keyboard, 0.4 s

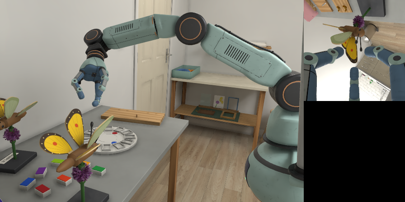R -179 217 752, 9 61 -79, 94 22 27, 43, tips 0 -30 146, 26 15 147, -26 15 147. Base. Camera 1299, 1 29 96, 100 -4 0

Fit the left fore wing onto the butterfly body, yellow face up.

esc
